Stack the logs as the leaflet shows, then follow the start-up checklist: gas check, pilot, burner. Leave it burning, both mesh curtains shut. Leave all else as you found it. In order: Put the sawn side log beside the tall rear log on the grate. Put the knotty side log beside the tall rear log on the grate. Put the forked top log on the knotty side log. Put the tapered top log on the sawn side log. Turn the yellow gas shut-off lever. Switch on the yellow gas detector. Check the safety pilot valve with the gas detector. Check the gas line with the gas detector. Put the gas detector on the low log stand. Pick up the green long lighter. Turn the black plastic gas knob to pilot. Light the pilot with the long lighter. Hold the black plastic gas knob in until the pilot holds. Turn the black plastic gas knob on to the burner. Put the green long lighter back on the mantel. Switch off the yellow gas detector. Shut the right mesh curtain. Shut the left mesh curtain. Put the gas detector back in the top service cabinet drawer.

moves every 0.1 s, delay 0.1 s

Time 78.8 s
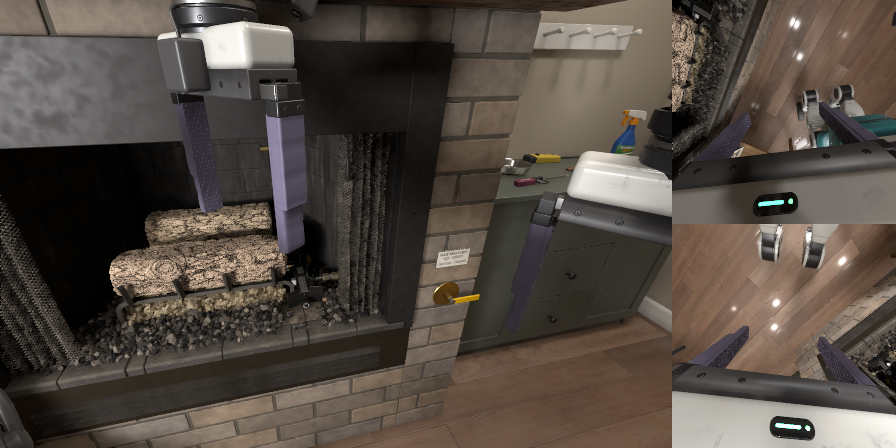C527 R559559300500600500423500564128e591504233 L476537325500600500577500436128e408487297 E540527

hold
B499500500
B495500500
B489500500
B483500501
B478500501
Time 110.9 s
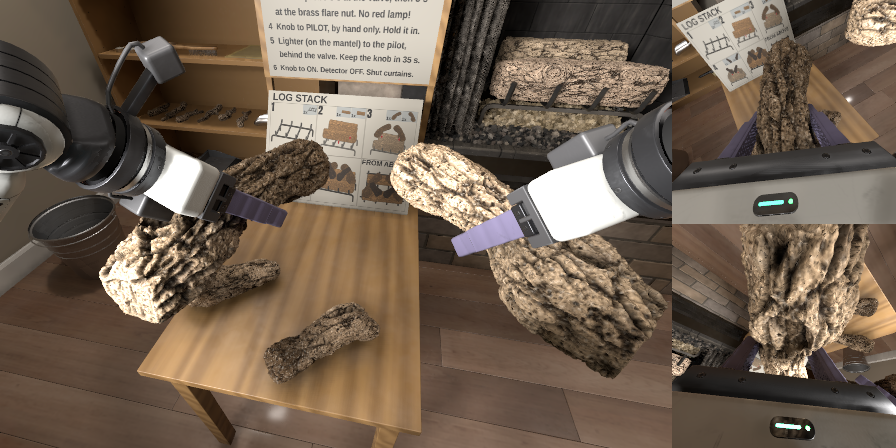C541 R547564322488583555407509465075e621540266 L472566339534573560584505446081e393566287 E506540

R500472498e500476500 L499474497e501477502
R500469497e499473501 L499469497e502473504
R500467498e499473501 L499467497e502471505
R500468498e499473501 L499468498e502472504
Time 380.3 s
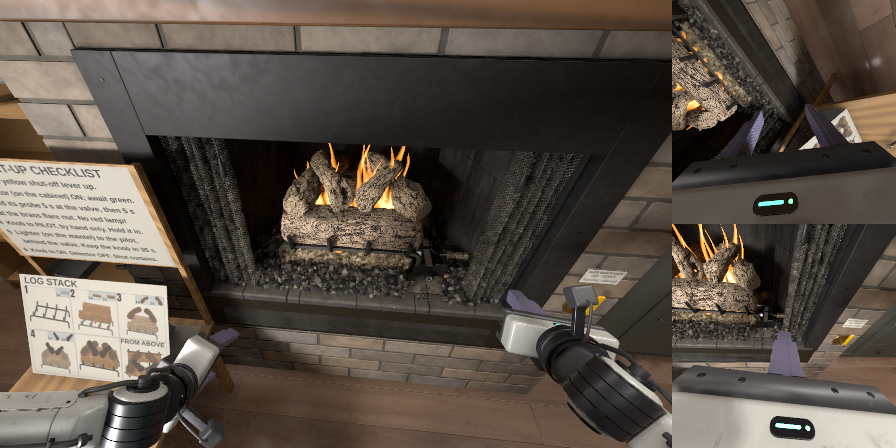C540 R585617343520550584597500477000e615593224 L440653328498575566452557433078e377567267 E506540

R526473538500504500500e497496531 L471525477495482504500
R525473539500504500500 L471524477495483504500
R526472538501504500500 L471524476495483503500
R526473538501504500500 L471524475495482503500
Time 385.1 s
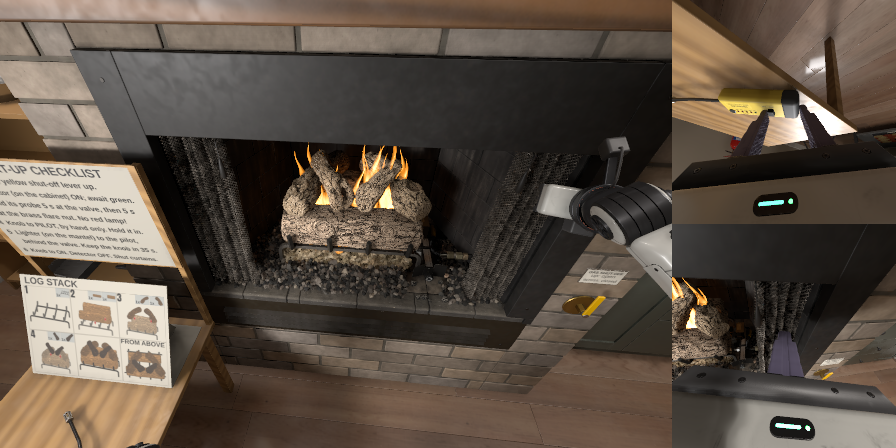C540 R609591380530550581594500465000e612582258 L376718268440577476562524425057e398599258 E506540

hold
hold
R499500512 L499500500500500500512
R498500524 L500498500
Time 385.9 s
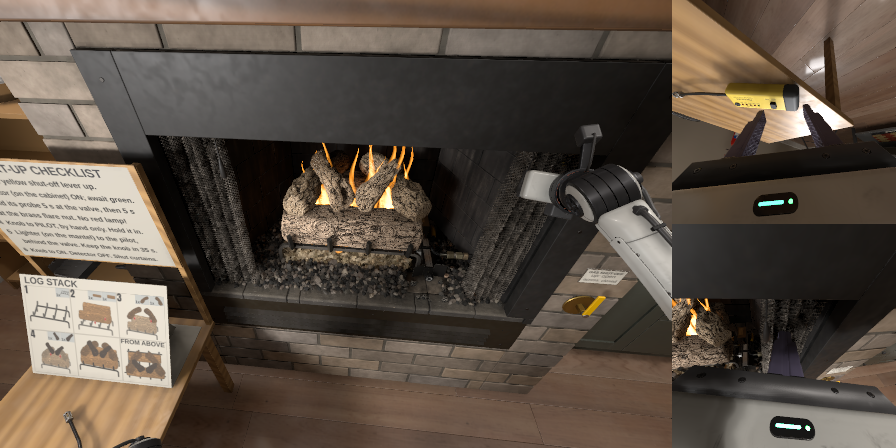C540 R606591391530550581594500465000e605581266 L379711270441577476562525426069e394595258 E506540

R466500504501497500500 L513460530510496496500
R455500505500495500500 L513463538514494494500
R448500506500495500500 L513465542516494493500
R447500506500495501500 L514465542516495493500
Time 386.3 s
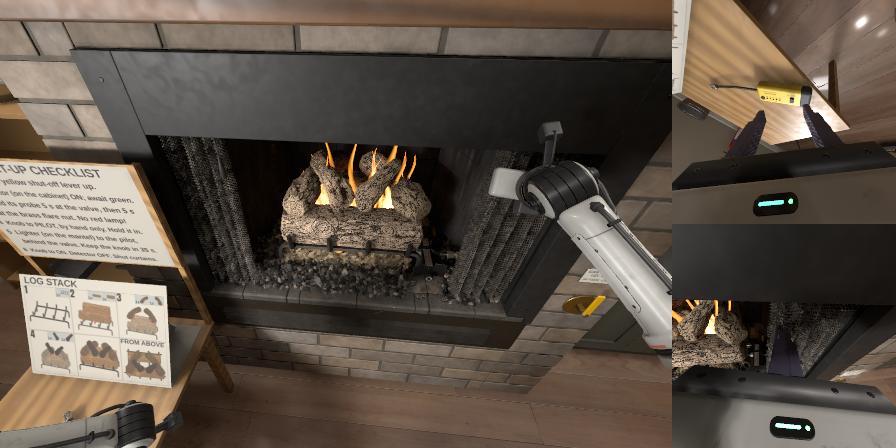C540 R591591393527550582595499469000e599582271 L385693284448584487569532435069e382583260 E506540

R448501506500495501500 L516464542516495493500
R449501506500495500500 L517464542516494493500
R449501506500495500500 L517465541516495492500
R449501506500495500500e473501511 L517464541516495492500
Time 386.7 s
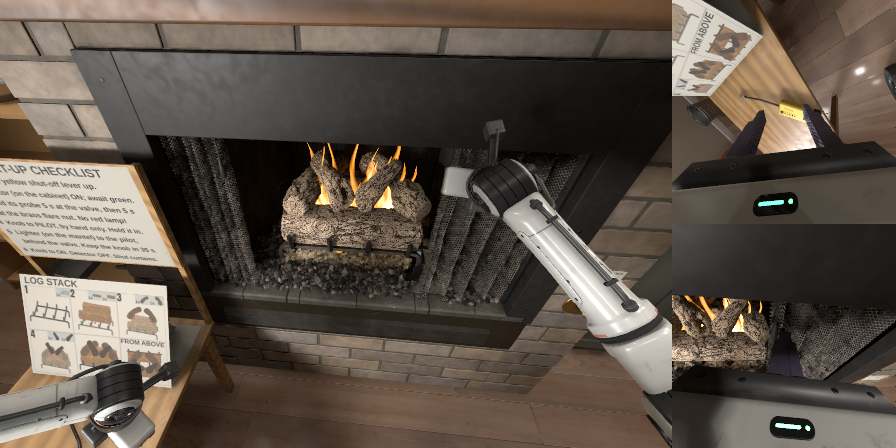C540 R568591396521550584597500476000e590583276 L392677302458591505577539450069e375573259 E506540

R449501506500495501500e471501511 L517464540515495492500
R449500506500495501500 L518464540515495492500
R450500506500495500500 L518463540515495492500
R452500506500495500500 L519462540516495492500
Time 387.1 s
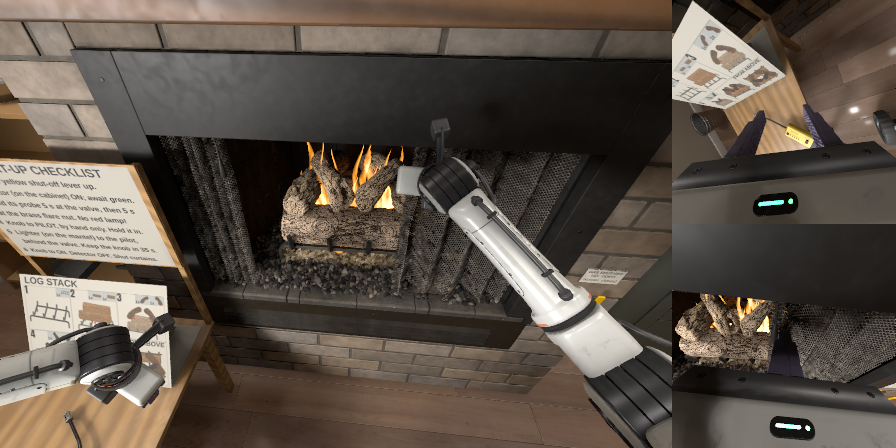C540 R543591398514550585599500483000e574582283 L401659322469591526586538467069e372565258 E506540

R461500505500495500500 L518463540516495491500
R471500503 L517462540515495491500e499491504
R479500502500498501500 L516461540515495492500e500492506
R483500502500498501500 L516461541515494492500
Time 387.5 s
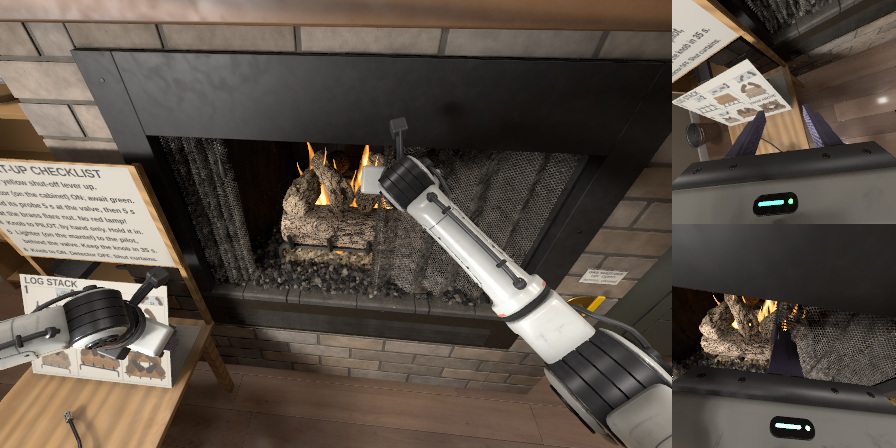C540 R530591400511550586599499488000e568580285 L407644338477587543592534481069e371563259 E506540

R488500502500498500500 L515462541515494491500
R491500501 L513461541515494492500
R493500501 L511461541515494492500
R493500501 L510461541515494492500
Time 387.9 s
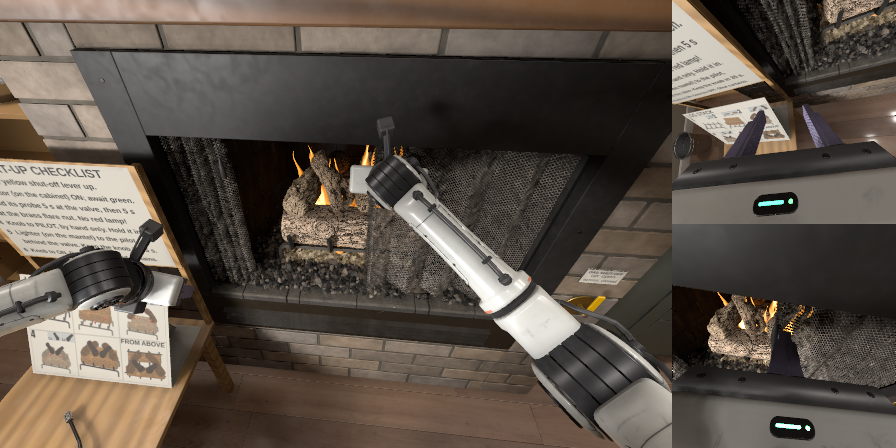C540 R525591400509550586599499489000e564579286 L414627356482578560597524497069e372562263 E506540

R495500501 L508461541514494493500
R496500500 L506460542514493493500
L503460543514492494500
R500500498 L500461543514492494500e513504518
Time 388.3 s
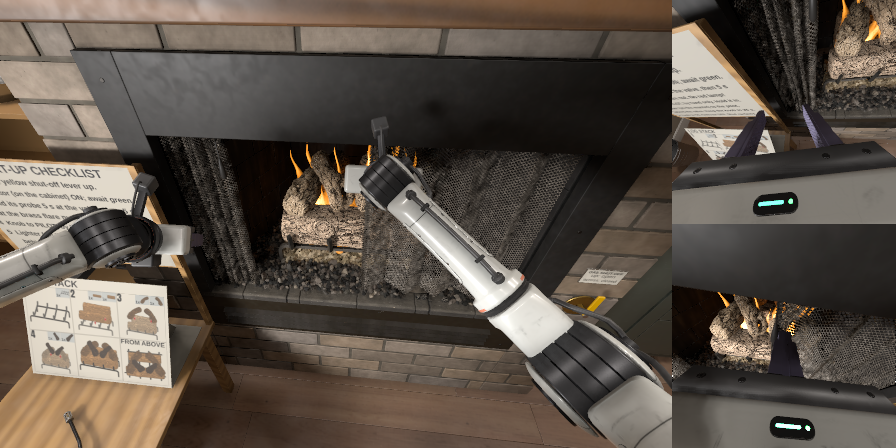C540 R523591400509550586599500490000e563579286 L417610374484566573599512511069e376564268 E506540

R506500495 L498462542514493495500e513501519
R512500490 L497465542513493496500
R515501480500501500500 L501475539509495497500
R514502470499501501500 L505486535505497498500
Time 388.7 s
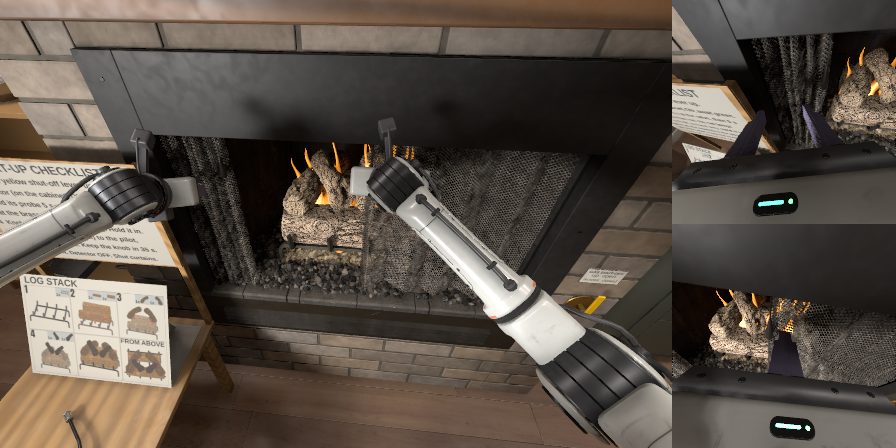C540 R527591397509550586599500490000e566580285 L416593393479552583597502523069e383565277 E506540

R515509464497499502500 L508494529
R519516462495497504500e528522475 L513499522
R522524460493495506500 L519501511
R523528459492494507500 L525500502501502500500
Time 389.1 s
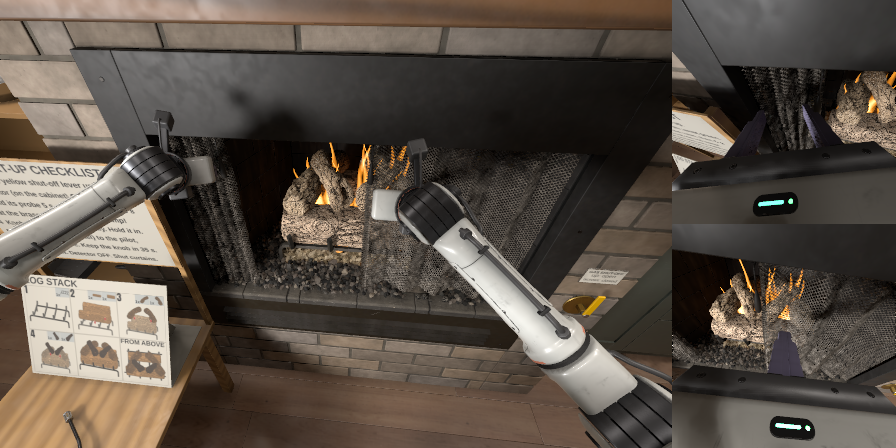C540 R534596381504554584600504492000e577589277 L421591404478550584597500525069e392567286 E506540

R524530459492494507500 L535501498501504500500
R524530459493494507500 L546501498500504500500e518503511
R524530459495494506500 L552501498500505500500e522502514
R524529459496495505500 L553501498500505500500e524504513
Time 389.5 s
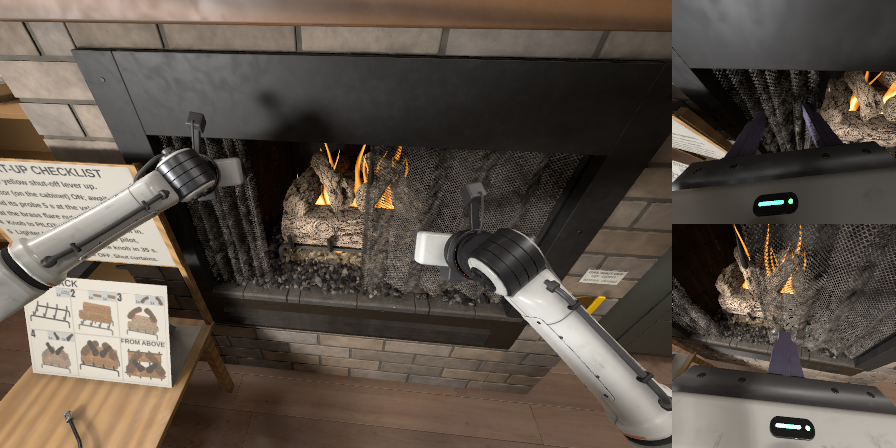C540 R544609363491562578599514501000e594596261 L436591404482550585598500521069e398569290 E506540

R522528459497496504500 L552501498500505500500e526504513
R522527458498497502500 L553501498500505500500e527503512
R521527457500498501500 L553501498500505500500
R519527457e522492448 L553501497500505499500
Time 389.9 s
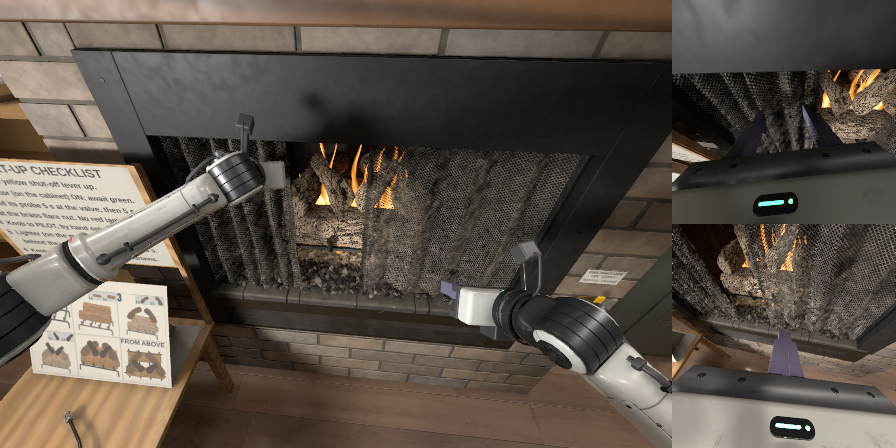C540 R554621344483564575598519506000e609596239 L459591403488550586599501514069e409570296 E506540

R518527457501501499500e515492449 L552501497500505499500
R517527456502502497500e510490450 L552500497500505500500
R515528455502503496500e504491450 L549500497500505500500
R513529455501504495500e496495451 L545500497500505500500
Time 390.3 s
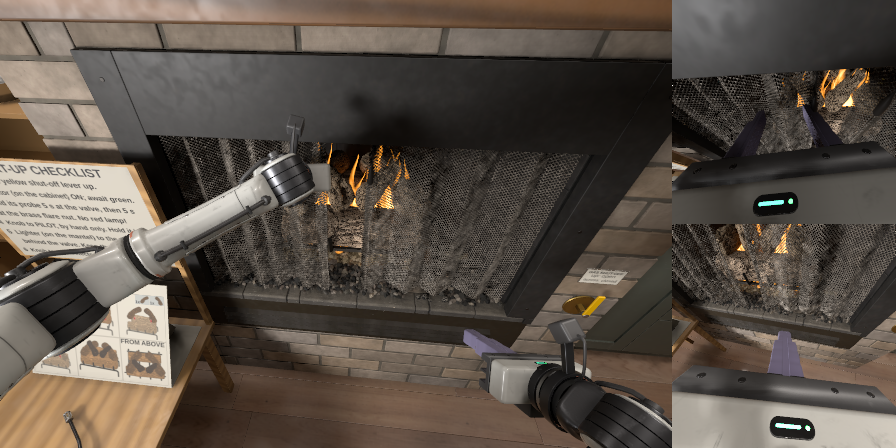C540 R562634322487562577599516505000e617590210 L483591401494550586600500506069e426571301 E506540

R511529455501505494500e487498450 L535500498
R509529455501506494500 L526500498500503499500
R508530455501507493500 L518500499
R508528457500506493500 L514500499500502500500
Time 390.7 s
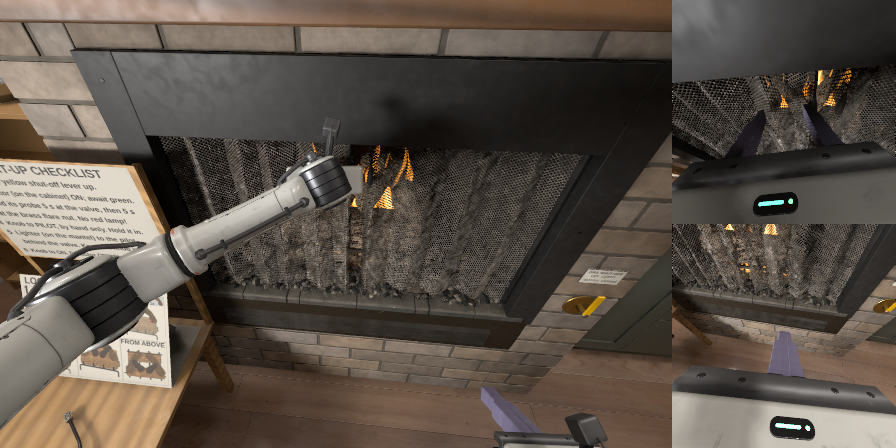C540 R567647302499562579600507496000e609590188 L496591401498550587600500503069e435570302 E506540

R506523465500505494500 L511500499
R504517476500504496500 L509500499
R502509487 L507500500500501499500
R501502496500501499500 L506500500
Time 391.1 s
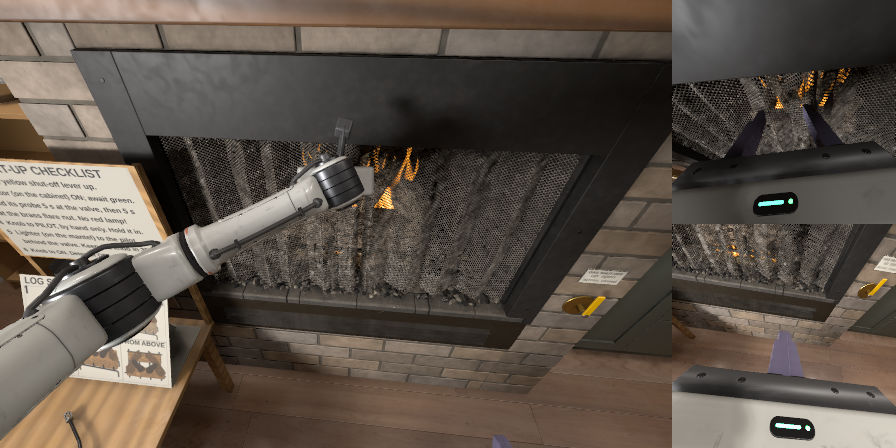C540 R568654291507561579600501491000e601589178 L499591400498550587600501502069e437570302 E506540

R500500500 L506500500
L506500499
L502500498
L496500494
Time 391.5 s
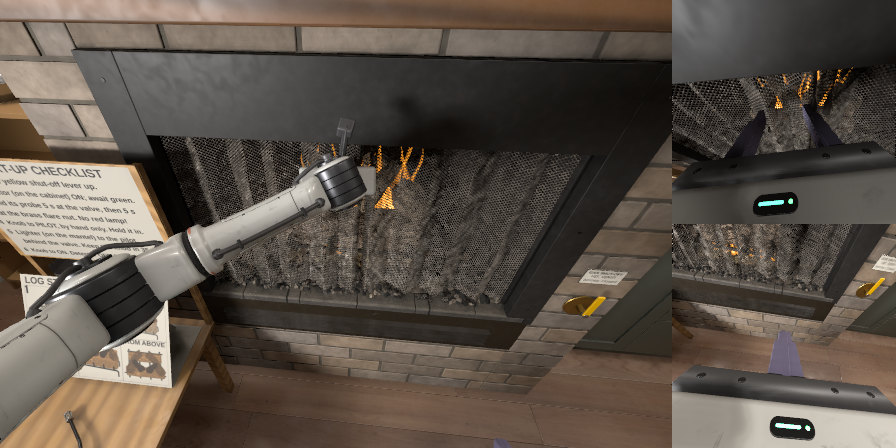C540 R569654291508561579600500491000e600589176 L500591400498550587600500502069e438570302 E506540

L489500484500500500500
L482500477500499500500e475507495
L482501476e476506495
L485501479500499500500
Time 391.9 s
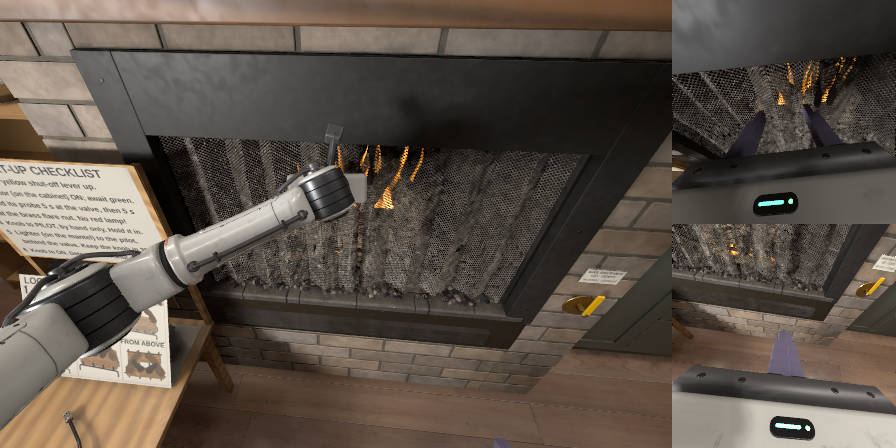C540 R568654291507561579600500491000e600589177 L494591393498550587600500502069e432572301 E506540

L491501487
hold
hold
L500500500
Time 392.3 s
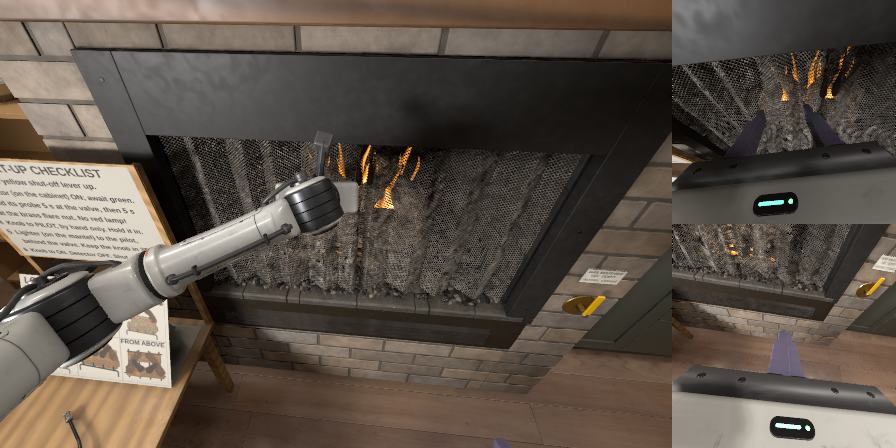C540 R568654291507561579600500491000e600589177 L491591388498550587600500503069e426574299 E506540

R500500500500500500540 L499501499499500500522
R500500500500500500540 L493510493499503498500
R500500500500500500540 L486520486498506495500
R500500500500500500540 L479529480497509493500
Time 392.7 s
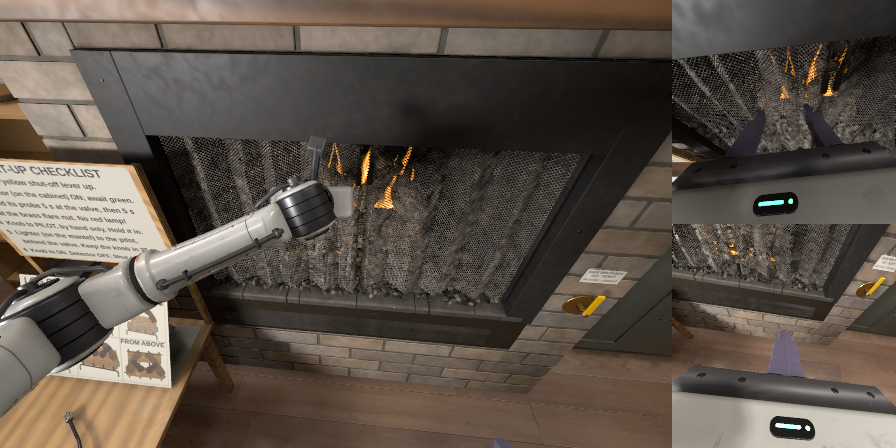C540 R568654291507561579600500491000e600589177 L489595386501551586600498500073e423575298 E506540

R500500500500500500540 L477533476497511493500
R500500500499500500530 L475535474497510493500e448506467
L474535474498509493500e451501465
R500500500500500500500 L473535474498508493500
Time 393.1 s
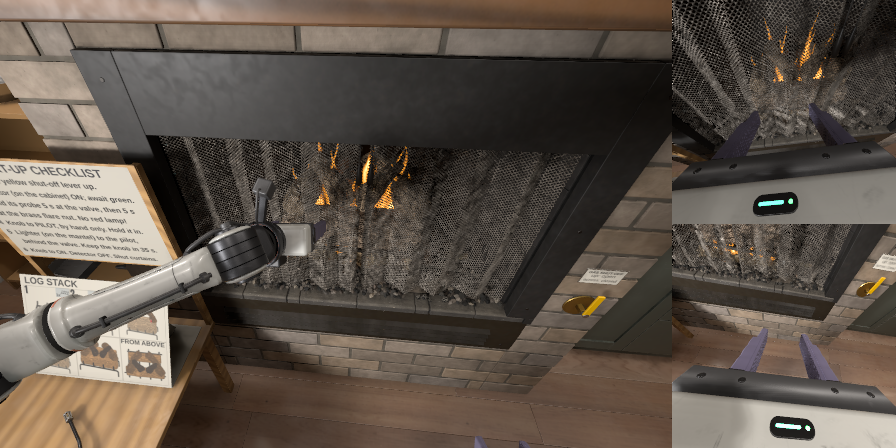C540 R569654291507562578600500491060e601589177 L479609376520553582598487485091e403580286 E506540

L471534474498507493500
L470533475499505494500
L470533475500504495500
L470532475500503495500
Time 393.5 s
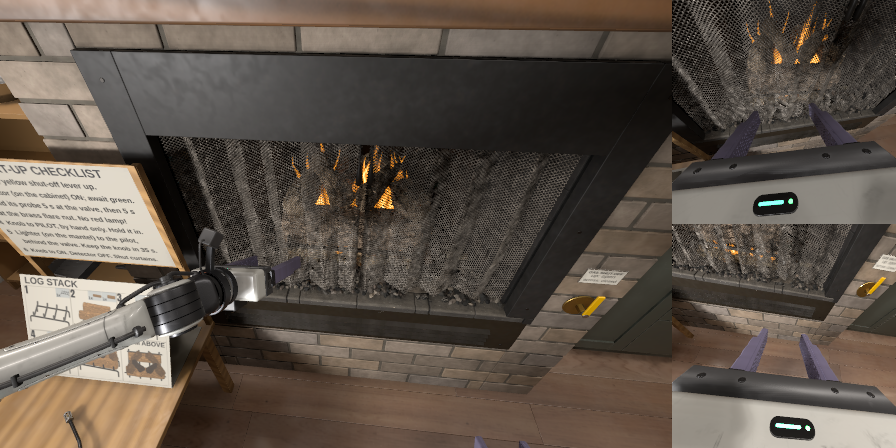C540 R569654291507562578600500491060e601589177 L464626363533552579594476476091e382579265 E506540

L469531475500501495500
L467531475501499496500
L466531475501498496500
L466530475501496497500
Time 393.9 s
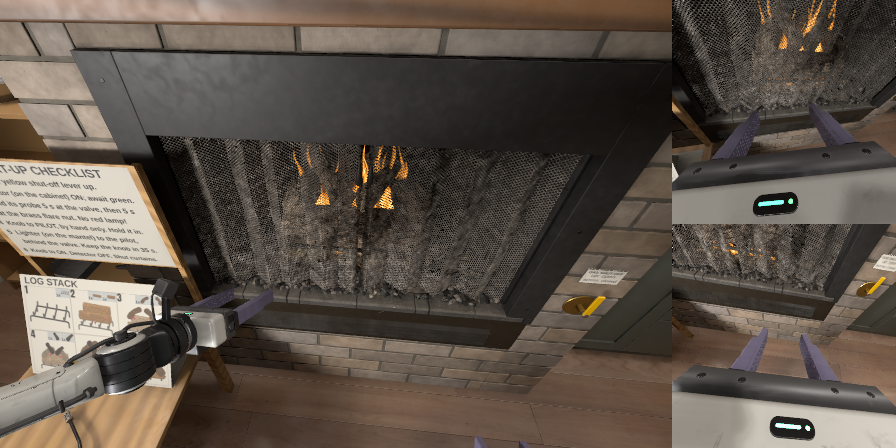C540 R569654291507562578600500491060e601589177 L452638353537549579592471475091e376579253 E506540

L466530475501494497500e499512458
L465530474501493498500
L465529474501491499500
L464529473500490499500
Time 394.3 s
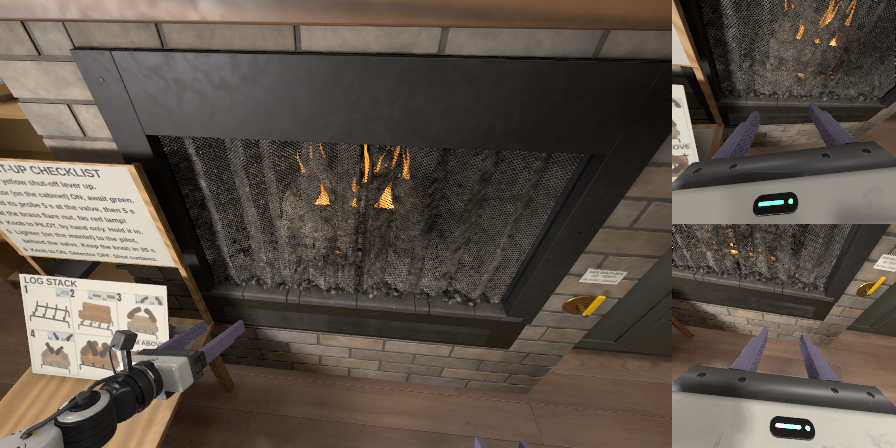C540 R569654291507562578600500491060e601589177 L435652340530546583593467484091e377585229 E506540

L463529472500489499500
L463529471499488500500
L463529470498487501500
L464528470498486502500
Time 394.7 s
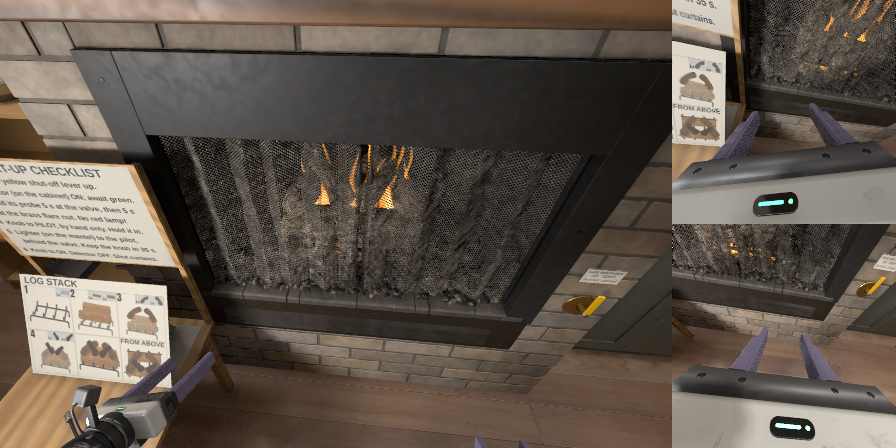C540 R569654291507562578600500491060e601589177 L419664327516548586594466501091e390593207 E506540

L464529469497486502500
L465529468496486502500
L466528466495486502500
L468528465494487503500
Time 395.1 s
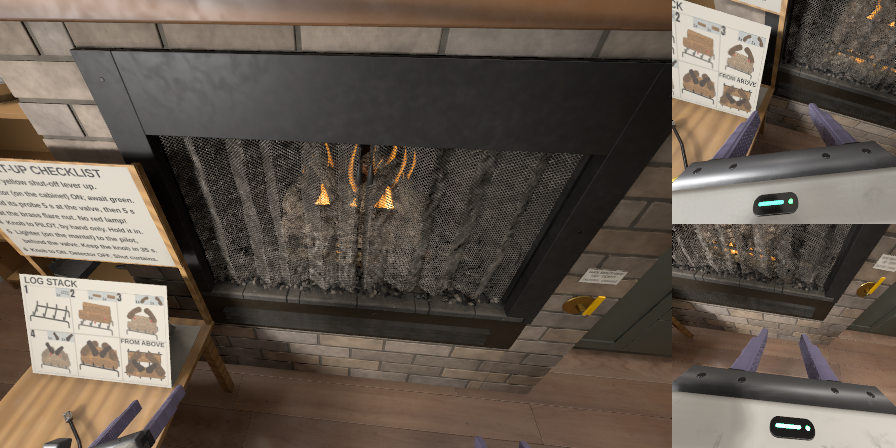C540 R569654291507562578600500491060e601589177 L405676315499552585593469520091e402598196 E506540

L468529465493487504500e514500489
L469529464492487504500e505498493
L469529463491487504500e501497495
L470530461489487504500e497497498
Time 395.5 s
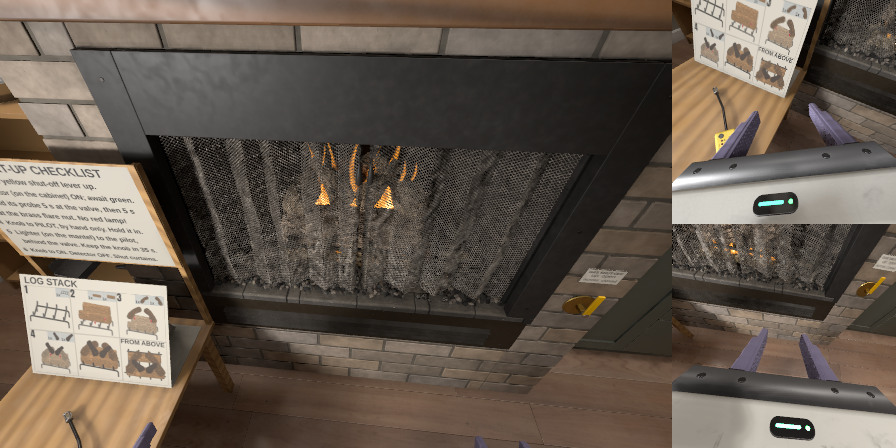C540 R569654291507562578600500491060e601589177 L391688299480561577589477541091e410598191 E506540

L472530460488488504500e494497501
L473529460488490505500e492498503
L475527463488491505500e493500505
L480522470490492504500e495501505
